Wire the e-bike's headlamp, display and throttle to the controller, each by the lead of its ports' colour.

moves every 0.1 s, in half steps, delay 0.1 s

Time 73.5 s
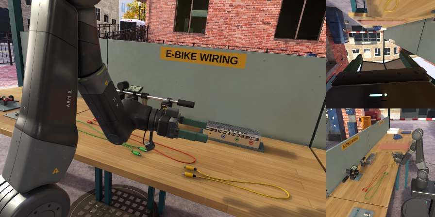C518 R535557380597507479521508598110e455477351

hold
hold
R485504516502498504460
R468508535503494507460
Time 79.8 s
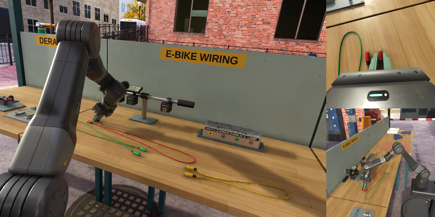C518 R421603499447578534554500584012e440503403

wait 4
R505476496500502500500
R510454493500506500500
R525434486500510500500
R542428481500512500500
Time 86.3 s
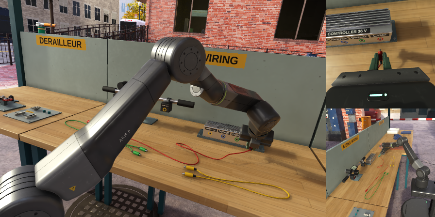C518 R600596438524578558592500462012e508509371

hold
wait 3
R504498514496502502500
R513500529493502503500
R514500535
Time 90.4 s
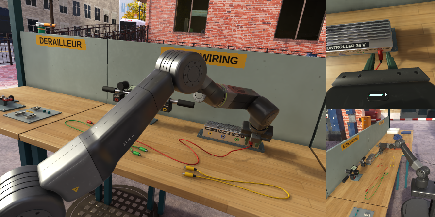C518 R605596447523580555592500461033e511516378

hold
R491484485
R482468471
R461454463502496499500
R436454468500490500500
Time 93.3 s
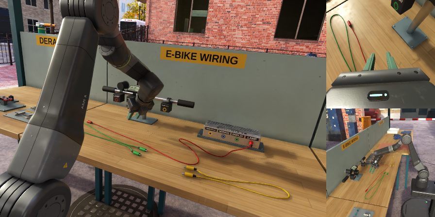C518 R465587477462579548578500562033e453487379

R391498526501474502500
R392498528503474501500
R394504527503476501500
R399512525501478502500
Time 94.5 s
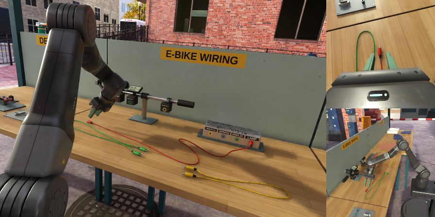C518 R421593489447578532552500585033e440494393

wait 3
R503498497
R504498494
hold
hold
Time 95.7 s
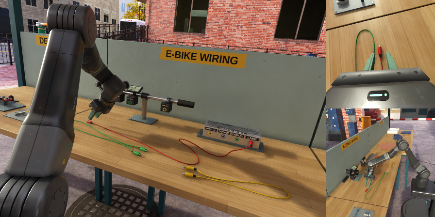C518 R419599489447578533553500585021e439496395

R477526508500502500500
R480510509
R489502505
hold
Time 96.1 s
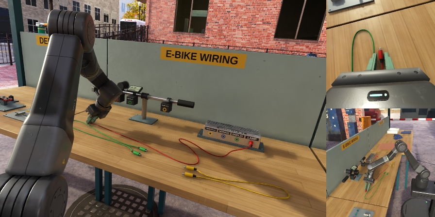C518 R415603491447578533554500584022e437498398

hold
hold
R501498497500500500479
hold
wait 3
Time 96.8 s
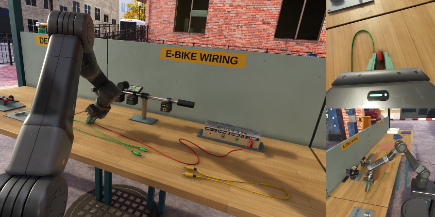C518 R415603491447578533554500584012e437498398

hold
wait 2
R503478497500502500500
R509456496500506500500
R515434493502512499500
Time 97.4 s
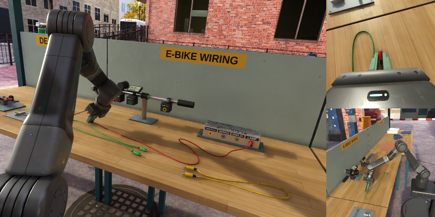C518 R416597490449578535557500582012e437496395

R517424494500520500500
R518436496500528500500
R518456501500534500500
R515474504500536500500
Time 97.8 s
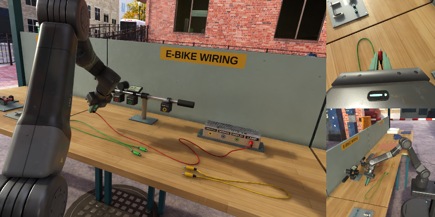C518 R420585490457578545573500568012e437489386

R515484504500536500500
R515488504502538499500
R516490501500538500500
R516488501500538500500
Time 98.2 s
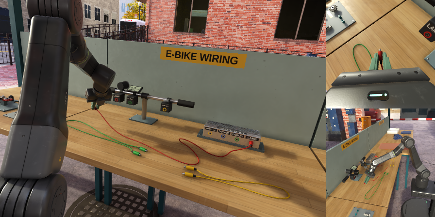C518 R423583492471578555589501546012e434487381

R517488503500536500500
R514488502500536500500
R516488501500538500500
R515488500502538499500
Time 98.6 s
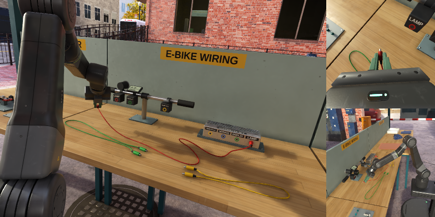C518 R426581492485579560597500524012e432486378

R516488501502538499500
R516488501500538500500
R518490501500538500500
R518488501502536499500
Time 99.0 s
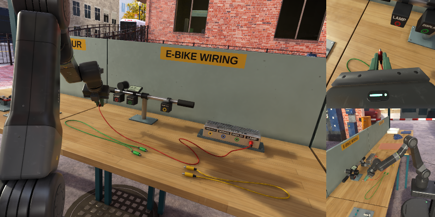C518 R429579493503579562600500496012e429485378

R516488501503536501500
R519490507501536502500
R522494514500534500500
R526500532500528500500
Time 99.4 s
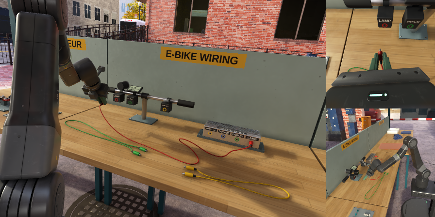C518 R433577495518578559596500471012e428487380

R526502547500520500500
R522504543500510500500
R515500528
R509496514
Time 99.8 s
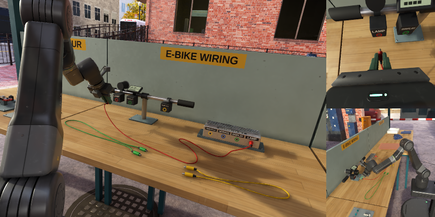C518 R438578504524578557592500462012e427492388

R504498505
hold
hold
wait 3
R507496515
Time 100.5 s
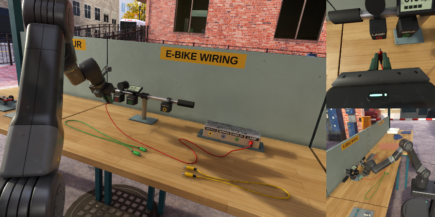C518 R438578505524578557593500462012e427492389

R513496532
R516498534500502500500
R513496529
R511496519
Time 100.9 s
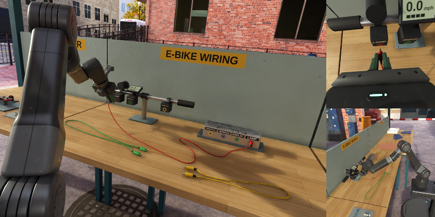C518 R441578511524578557592500461012e428496394

R509498514
R507496515
R510496517
R509496520
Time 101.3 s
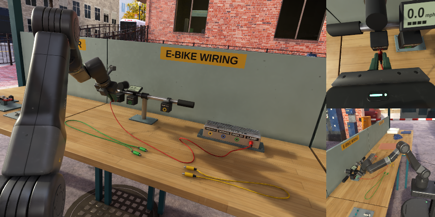C518 R442578514524579556592499461012e428498396

R511496524
R511496524
hold
hold
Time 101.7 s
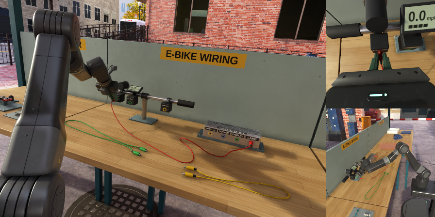C518 R442578515524580555592499461012e428499398

R504496505
R500496496
R499496494
hold
hold
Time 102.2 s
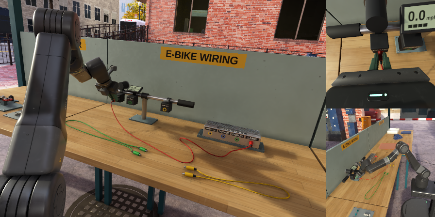C518 R442578515524579557592500461012e428498397

R502494495502500499521
hold
hold
hold
hold
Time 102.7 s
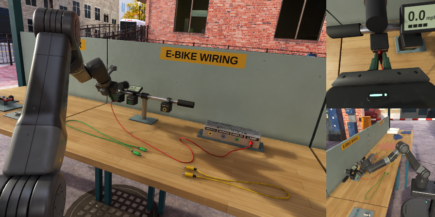C518 R442578515524578557592500462020e428497396

hold
hold
hold
hold
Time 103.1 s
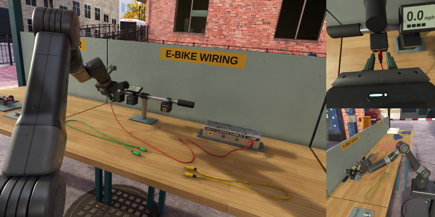C518 R442578515524578558592500461033e428497396

R495484485
R489470467500502500500
R492458444501510502500
R500460429498518501500
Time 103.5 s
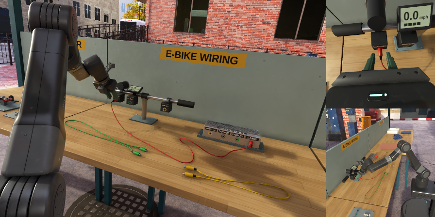C518 R441572507527578556590500457033e428493390

R514474430500526500500
R527494439500534500500
R535506446498538501500
R535508448498538501500
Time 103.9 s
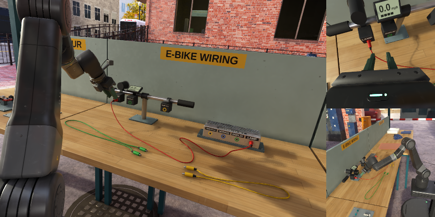C518 R446571494539579548577500436033e428488383

R535508448500538500500
R535508448500538500500
R535508448500538500500
R535508448500538500500
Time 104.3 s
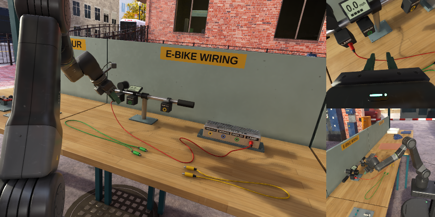C518 R453573485550579537559500419033e429487381

R535508446498538501500
R533508447498538501500
R533510447500538500500
R533510447500538500500
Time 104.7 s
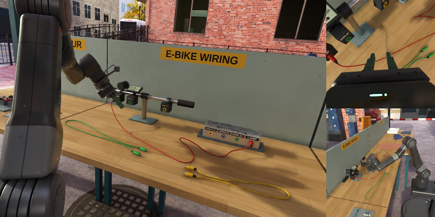C518 R460575474558579521534500406033e430487380

R533508447500538500500
R533508447500538500500
R532508445500538500500
R530508446498538501500
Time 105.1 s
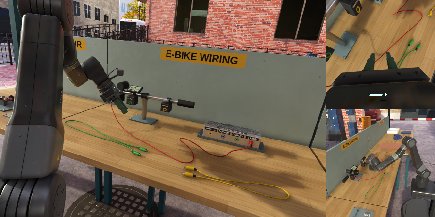C518 R467577463561579504507500400033e431487380

R530508446499538503500
R530510446501538502500
R530510446500538500500
R530514446500536500500
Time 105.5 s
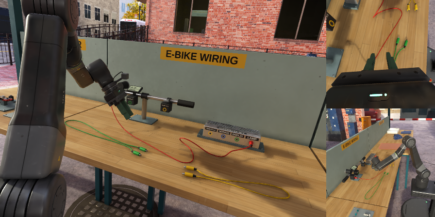C518 R474580450559580485475500403033e434486380

R532524441500536500500
R537534437500536500500
R536546439500530500500
R531548448500522500500
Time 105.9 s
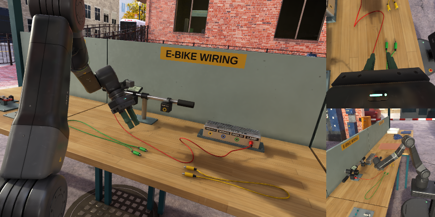C518 R480587439554580473455500411033e438487381

R522540461500514500500
R512526474
R505512487500502500500
R502502495
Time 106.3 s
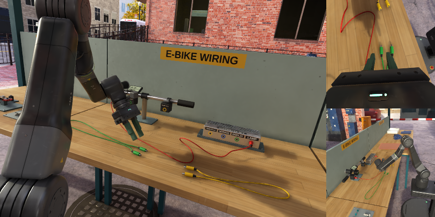C518 R484593434552580469449500414033e439488383

R501500497
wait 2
R508510494500502500500
R516524488500504500500
R521534484500504500500
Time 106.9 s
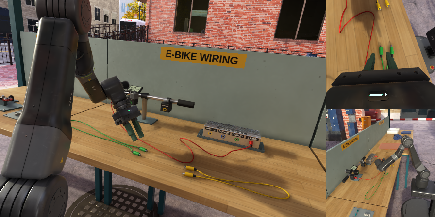C518 R485595433552580469448500415033e440488384

R519536484500504500500
R515530489
R511522490
R506510493
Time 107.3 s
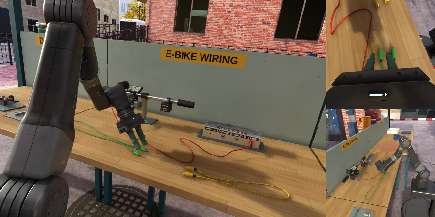C518 R488602430551579467446500416033e442490388

hold
hold
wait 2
R500498500500500500468
hold
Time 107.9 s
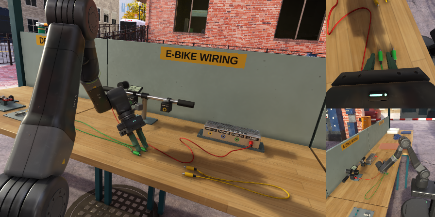C518 R489603430551579467446500416033e443491388

hold
hold
hold
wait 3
R497478499501498502500
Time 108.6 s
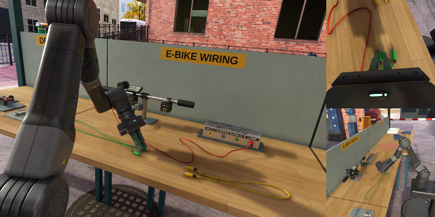C518 R489603430551579467446500416012e443491388

R493456503501494502500
R486434513500486500500
R481426522499478498500
R478438532500470500500
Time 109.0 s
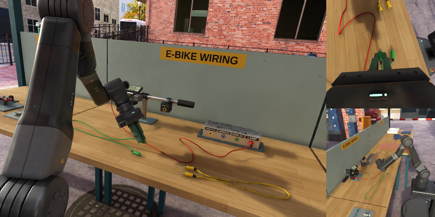C518 R486591433554580472455500411012e440486380

R476460538500464500500
R477478541500462500500
R476488542500462500500
R476490542502462499500
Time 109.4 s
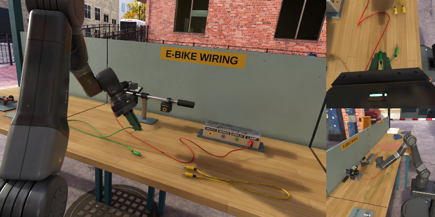C518 R481585442559580488480499402012e437484376

R476490542502462499500
R476490542501462502500
R474490543501462502500
R473490541500462500500
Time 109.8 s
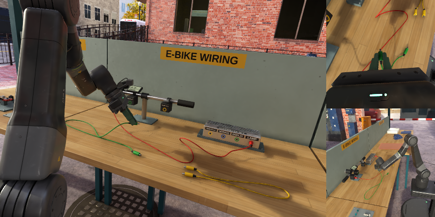C518 R475583452560580505508500400012e435483374

R473492541500462500500
R474492543501462502500
R474490543503462501500
R473490541502462499500
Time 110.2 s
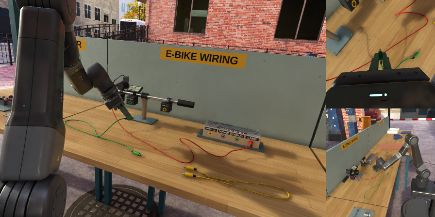C518 R470581461556580522536500407012e434483373

R472490539500462500500
R473490541500462500500
R471490542500462500500
R471490542500462500500
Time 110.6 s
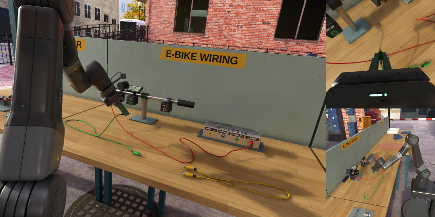C518 R463579470548580536561499421012e434483373

R470490540501462502500
R472490539501462502500
R472490539503462501500
R476492542502464499500
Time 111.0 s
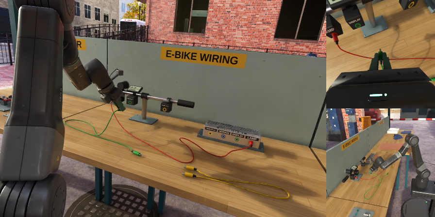C518 R457578480536580549581500441012e434483373

R481494549500466500500
R496500557500472500500
R510504559500478500500
R516504548500486500500
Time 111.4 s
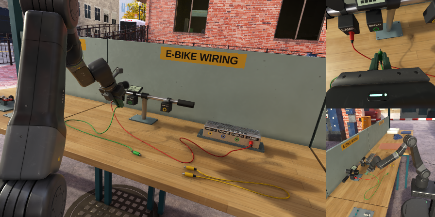C518 R456578493524580555592500460012e435486380

R514500531
R507498515
R502498504
R502498499
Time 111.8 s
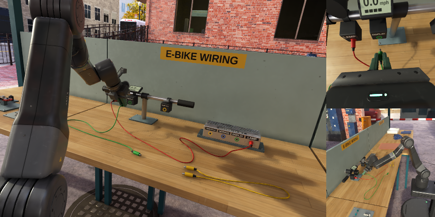C518 R457578496524580555592500461012e436488383

R502498499
hold
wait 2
R507498515
R514498531
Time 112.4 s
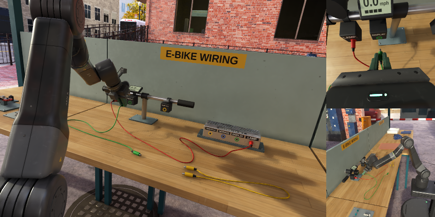C518 R458578497524580555592500461012e436489384

R516498534
R513496529
R509496520
R507498515
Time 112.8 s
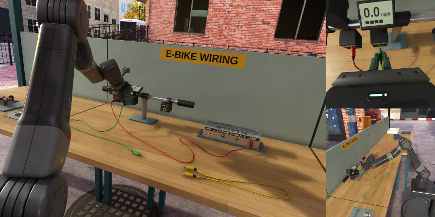C518 R461578504524580555592500461012e437492390

R507498515
R508498516
R510498522
R512498525
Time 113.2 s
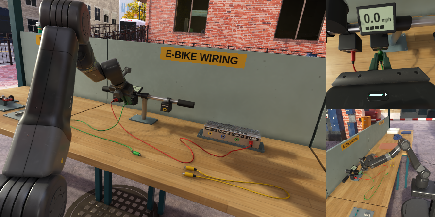C518 R461578506523581554592499461012e437493392

R512498525
hold
hold
R508498516
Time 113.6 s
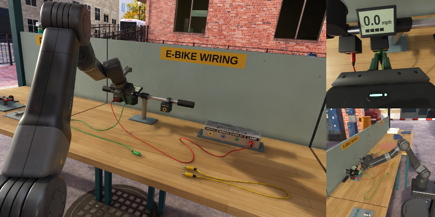C518 R462578507523581553592499461012e437494393

hold
R505498511
R500498500
R500498496
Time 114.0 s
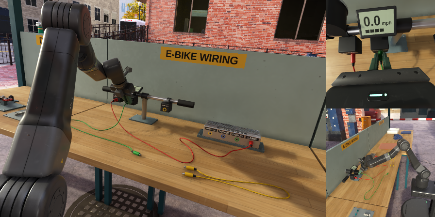C518 R462578507523581554592500461012e437494392

R500498496
hold
R500496496
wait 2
R500496496500500500521
hold
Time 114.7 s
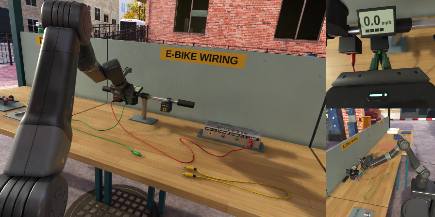C518 R462578507524580555592500461012e437493391

hold
hold
hold
hold
hold
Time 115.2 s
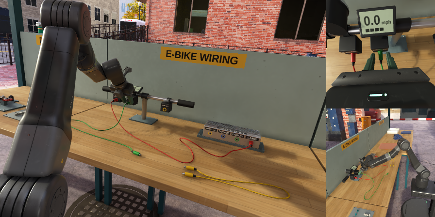C518 R462578507524580555592500461033e437493391

hold
R494486483
R488470466501502502500
R487458444501508502500
R492460431500518500500
R502474433500528500500
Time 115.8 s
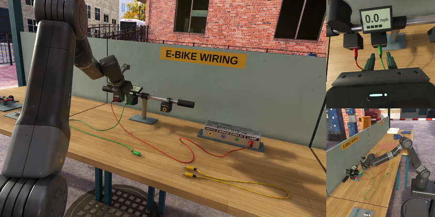C518 R460572498525580555591500458033e436487381

R510492440500534500500
R516506449500538500500
R517508450500538500500
R517510450500538500500
